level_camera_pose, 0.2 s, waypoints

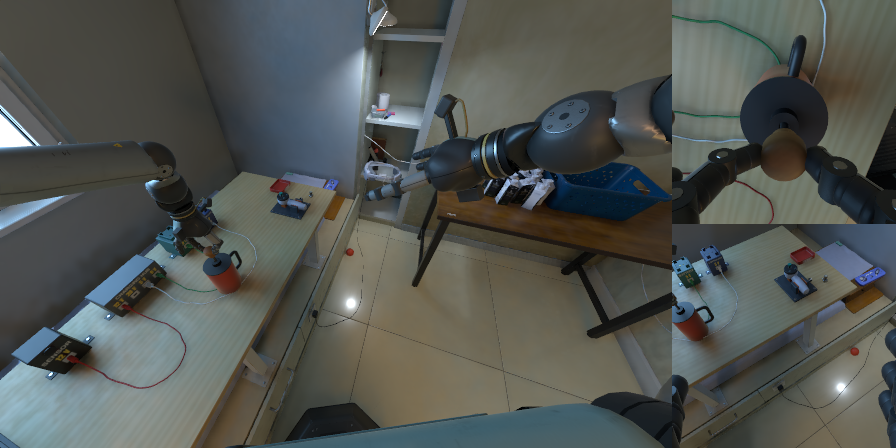R 123 243 360, -51 63 59, 76 0 65, 126, tips 0 -75 145, 23 74 147, 0 74 147, -23 74 147. L -388 539 424, -1 100 1, 98 1 -21, 24, tips 0 22 144, 23 -78 145, 0 -20 146, -23 -78 145. Base. Camera 742, 0 71 70, 100 0 0
R531561340449563559576500565126t500500500i500500500m500500500r500500500 L403635356499600501598501479024t500500500i500500500m500500500r500500500 B500500500

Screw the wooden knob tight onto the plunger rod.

L403634356499600501598501479011t500501500m500500501
